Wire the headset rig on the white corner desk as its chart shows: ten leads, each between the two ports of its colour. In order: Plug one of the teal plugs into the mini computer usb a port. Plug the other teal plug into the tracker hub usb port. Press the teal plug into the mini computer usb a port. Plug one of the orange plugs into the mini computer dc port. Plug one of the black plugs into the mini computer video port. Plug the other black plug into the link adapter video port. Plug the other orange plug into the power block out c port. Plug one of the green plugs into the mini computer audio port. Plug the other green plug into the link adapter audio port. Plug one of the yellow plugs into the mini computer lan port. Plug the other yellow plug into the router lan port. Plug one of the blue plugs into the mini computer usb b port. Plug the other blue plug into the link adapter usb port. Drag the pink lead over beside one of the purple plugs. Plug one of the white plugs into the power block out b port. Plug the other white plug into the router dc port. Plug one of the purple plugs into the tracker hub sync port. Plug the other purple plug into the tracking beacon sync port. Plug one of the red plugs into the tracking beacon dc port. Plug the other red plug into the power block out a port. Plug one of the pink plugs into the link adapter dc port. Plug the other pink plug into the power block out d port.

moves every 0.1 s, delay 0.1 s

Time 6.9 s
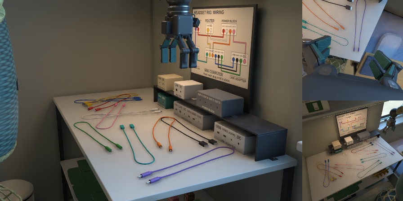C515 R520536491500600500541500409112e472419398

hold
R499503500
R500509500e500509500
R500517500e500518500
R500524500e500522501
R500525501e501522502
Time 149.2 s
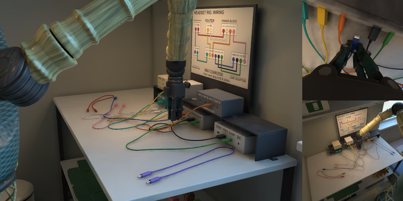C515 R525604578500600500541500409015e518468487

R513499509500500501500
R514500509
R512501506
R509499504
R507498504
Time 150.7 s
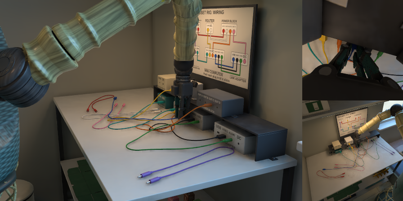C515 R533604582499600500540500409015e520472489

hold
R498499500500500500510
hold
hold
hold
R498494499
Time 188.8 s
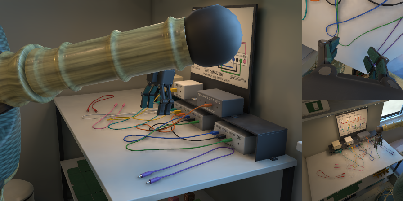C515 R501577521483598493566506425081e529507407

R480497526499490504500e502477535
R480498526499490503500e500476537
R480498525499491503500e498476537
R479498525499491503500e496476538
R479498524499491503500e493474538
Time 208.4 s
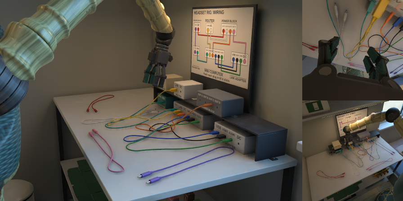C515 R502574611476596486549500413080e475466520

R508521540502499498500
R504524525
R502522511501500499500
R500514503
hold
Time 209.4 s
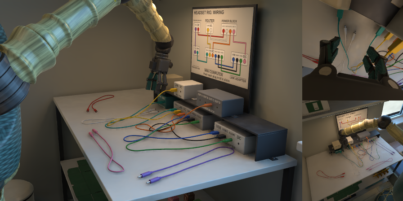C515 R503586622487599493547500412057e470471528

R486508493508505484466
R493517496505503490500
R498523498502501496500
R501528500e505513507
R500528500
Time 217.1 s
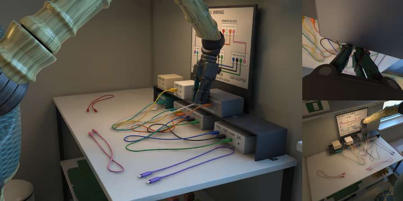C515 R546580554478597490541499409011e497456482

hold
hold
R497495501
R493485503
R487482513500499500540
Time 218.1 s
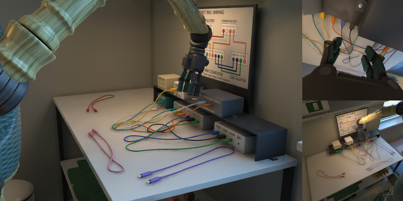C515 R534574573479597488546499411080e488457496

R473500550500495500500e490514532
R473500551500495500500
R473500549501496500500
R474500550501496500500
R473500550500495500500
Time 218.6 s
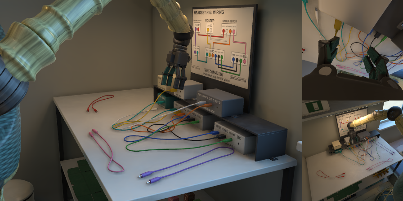C515 R519574600480597486554499416080e481465514

R474500550500495501500
R473503549501496501500
R474508548501496500500
R477517542501496500500
R482528534500497500500
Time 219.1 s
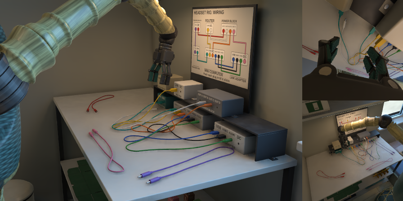C515 R505576626480597484561500421080e473480532

R489532521500498500500
R496529510
R499518502
hold
R499501500
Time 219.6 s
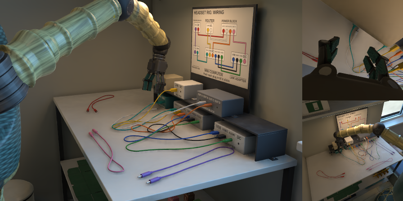C515 R501589634480597483563499422080e471490539

R500500500
hold
hold
hold
R500499499
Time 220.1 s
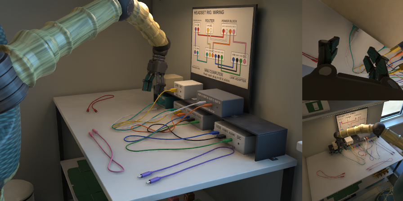C515 R501589634480597484563500422080e471490539

hold
hold
hold
R500502494504504494460
R500505488508507489460e493461483
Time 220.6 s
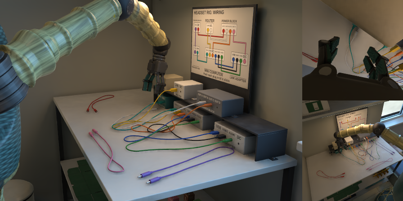C515 R501590633483598486561499421077e471487537

R500503484510508486460
R500505485510508486462
R500513489507507489500
R500521493505504492500
R501528497503502494500
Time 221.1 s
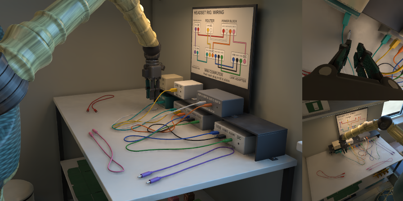C515 R501596626504600502551500414019e463471532

R500530500502501496500
R498525503501500497500
R496517506
R493509510
R493504513
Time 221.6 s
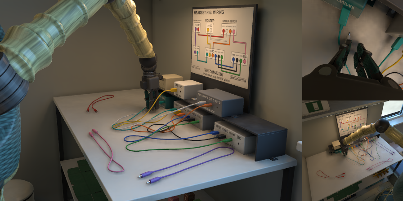C515 R500608629508600504550500413019e460477538

R494504510499500503500
R496508505497500506500
R499509502
R500507501499500502500
R499504500
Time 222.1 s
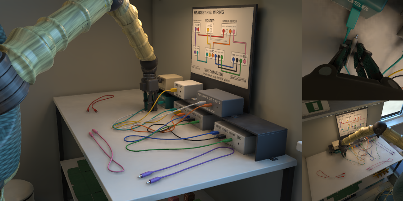C515 R498611632502600501550500413019e463483540

hold
R500501500
hold
R500501500500500500491
R500501500500500500491
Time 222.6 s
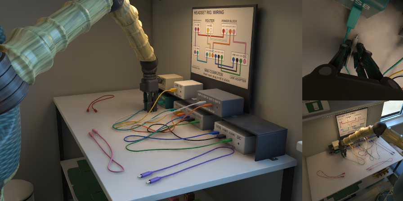C515 R498611632502600501550500413018e463483540

R500501500500500499491
R500500500501500499494
R500500500501500500494
R500501499500500500495
R500498499
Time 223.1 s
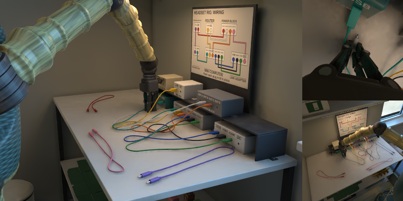C515 R498611631502600501550500413011e463483540

R500488499
R499475498
R496465494500501500500
R493460490
R488457482499502501500e492463479
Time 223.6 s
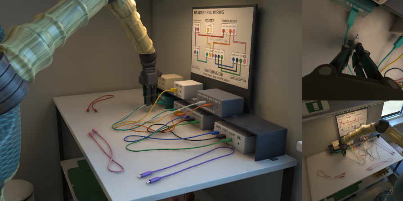C515 R497598629503600502549500413011e460473535

R485456475499502501500e491458474
R487456469500502501500
R493459464499503501500
R507469460499504501500
R522482457499504500500
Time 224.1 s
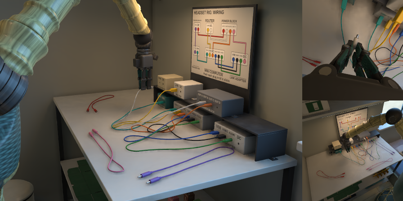C515 R493576612502600501545500411011e456451519

R533495458500503500500
R537503463500503500500
R534510473
R529513483499501499500
R525512495
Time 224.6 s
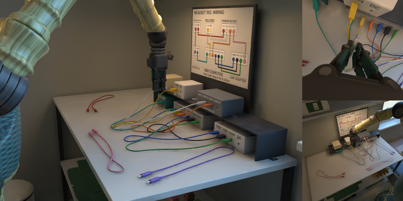C515 R511578595502600501541500409011e465448510

R520507504
R511503505
R503501501
hold
hold
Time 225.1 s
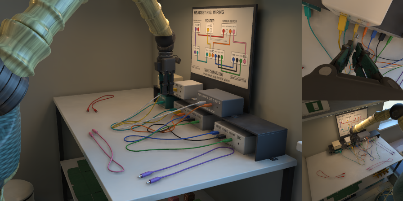C515 R516580596503600501541500409011e468451511

hold
hold
R500500501
R499500501
R499500501e502501498
hold
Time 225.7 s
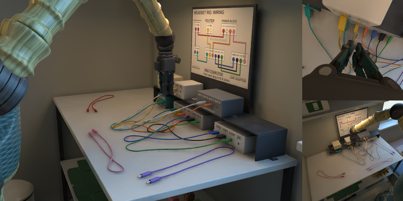C515 R516581596503600501541500409011e468451511

hold
hold
R506501503500501501500
R512501506
R513502506
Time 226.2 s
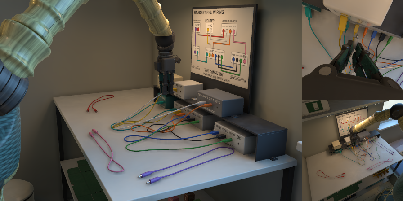C515 R518580597502600501540500408011e470453511

R510501505
R507499504500500500500
R507499503
R507501502
R506500503
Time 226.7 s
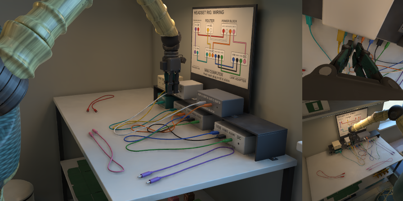C515 R523581600501600501540500408011e473456512

R507500504
R508500504
R508500503
hold
R504500502
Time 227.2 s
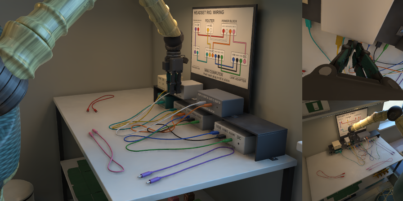C515 R524581600501600500540500408011e474458513

hold
hold
R501500501
R499500500
R498500500
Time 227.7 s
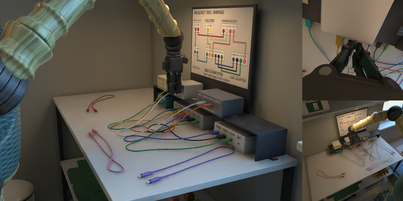C515 R524581600502600501540500408011e474457513

hold
hold
R498499500500500500510
hold
hold
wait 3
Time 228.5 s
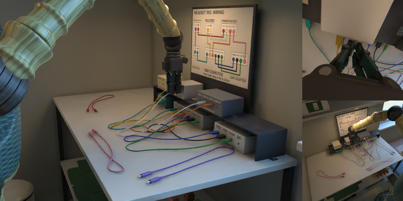C515 R524581600502600501540500408016e473457513

R500500500
hold
R497495498
R492485496500502500500
R482482492500508500500
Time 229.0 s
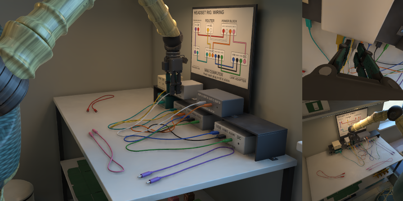C515 R523580600502600501540500408021e471455512

R469489487500517500500
R462497479500526500500
R463501469500532499500
R471504458500534499539e462474494
R481506451500534500500e470478491
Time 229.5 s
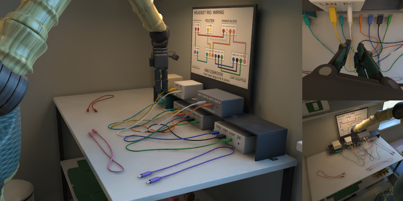C515 R507576588504600500498500400021e452441510

R490508448500534500500
R495509447500533500500
R497508447500531500500
R499508447499530500500
R499509446499530500500
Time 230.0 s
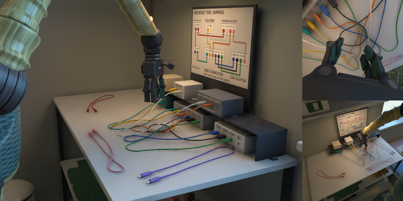C515 R503581560504600499441502420060e441433506

R498508447499531500500
R498508447499531500500
R499508447499530500500
R499509446499530500500
R499509446498531500500
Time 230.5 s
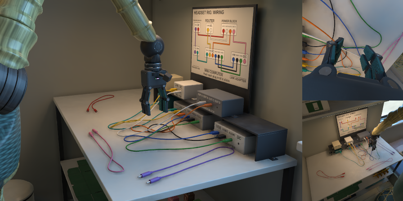C515 R502586531503600496406501465060e437431503

R499509446498531500500e503499497
R498509447499530500500e507499494
R498509446499530500500e509500494
R499508447499531500500
R499509447499531501500
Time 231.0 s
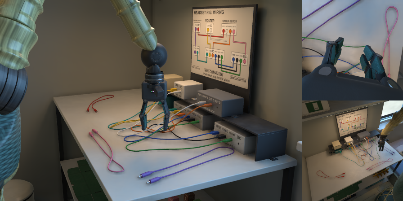C515 R502591501499600494403501523060e441430499

R499510447499530501500
R499511449499530500500
R498512453498529500500
R498513463498525501500
R500514476499519501500
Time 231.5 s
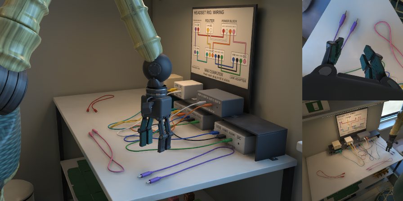C515 R501596475495600495430500571060e454432493

R501511488499512500500
R500505495
hold
R499499501500500500500
hold
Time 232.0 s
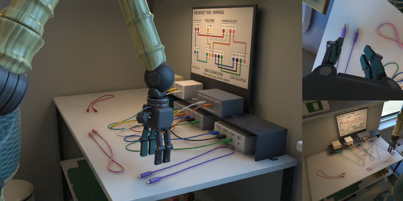C515 R501600470493600495441500581060e458434493

R499506500500499500464
R496516500
R495522500500498500500
R498521500
R499516500
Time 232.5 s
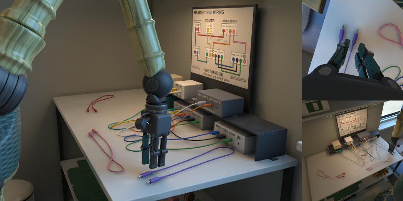C515 R500607470493600495440500580024e467437491

R499510500
R499506500
hold
hold
R500502500
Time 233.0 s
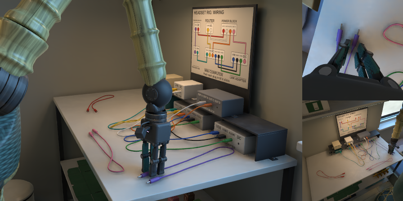C515 R500611470493600495440500580024e471439489

R500503500
hold
hold
R500503500499500500476
hold
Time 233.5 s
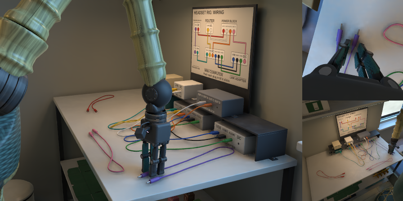C515 R500611470494600496440500580024e472438488

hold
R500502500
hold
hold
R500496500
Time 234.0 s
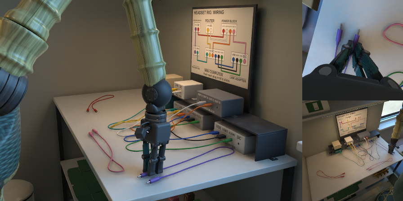C515 R500611470494600495439500580011e471439489

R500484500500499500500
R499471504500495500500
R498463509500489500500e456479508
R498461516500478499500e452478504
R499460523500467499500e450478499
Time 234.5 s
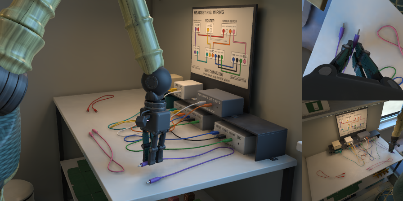C515 R500598473495600494430500572011e453430492

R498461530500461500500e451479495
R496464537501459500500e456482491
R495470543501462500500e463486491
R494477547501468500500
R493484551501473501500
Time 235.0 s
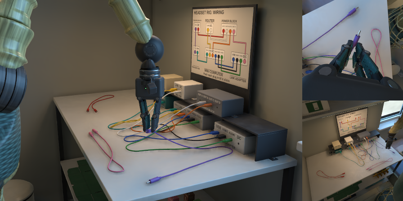C515 R498580491501600493400501509011e430422489

R492488553501477501500
R492491554501481500500
R491494554502483501500
R491497555502485501500
R491499555501486501500e504504507
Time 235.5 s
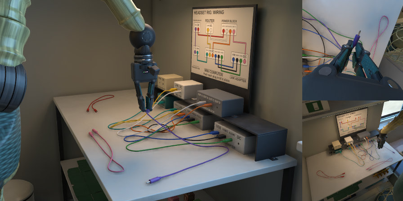C515 R493574519502600495404501470011e422423495

R491499555501487500500e510504503
R491499554502488500500e515504502
R491500554502488501500e517505505
R491500555501487501500e515507509
R491499554501487501500e518508508
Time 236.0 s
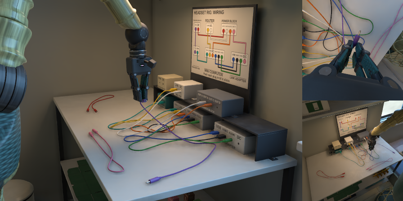C515 R488574548503600496415501448011e427426499

R490499554501488501500e516510511
R491499554501488500500e513512515
R491501554501487500500e519513513
R492502554501485500500e521515515
R494503553501484501500
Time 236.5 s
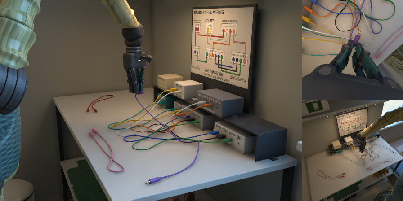C515 R482573578504600497430500429011e435433507

R495505553501483501500
R496507554501482500500
R497510554501479500500
R499514552501477500500
R503518551501475499500
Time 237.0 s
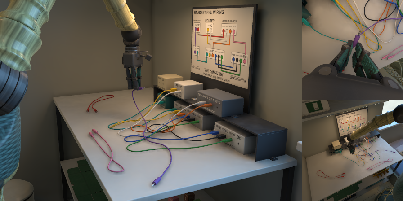C515 R480577606503600498459500409011e443447522

R506521549501473499500
R507524548500470499500e527541524
R509527546500469499500
R510529543501469499500
R510528540501471499500
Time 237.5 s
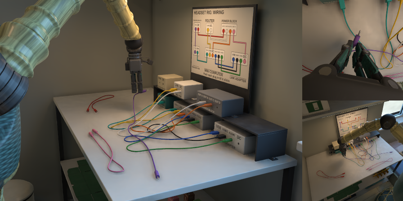C515 R483589633505600499511499401011e456470536

R510527532501477499500
R512527522501486499500
R513523514501492500500
R515514509
R513507505
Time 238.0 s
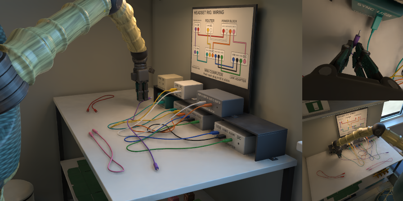C515 R489602646504600501541500409011e463488543

R507503502
hold
hold
hold
hold
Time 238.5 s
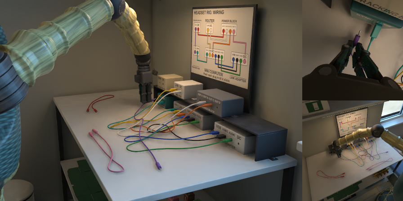C515 R492604647505600502541500409011e463490543

hold
hold
R505500503501501499500
R510501505
R511502505500501500500
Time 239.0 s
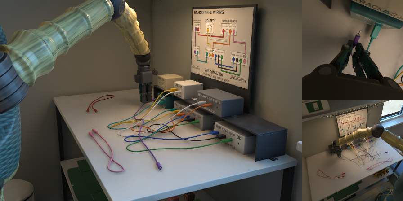C515 R494604648505600503540500408011e464491544

R510501505
R508500504
R506499503
R506499503
R508499504501500499500
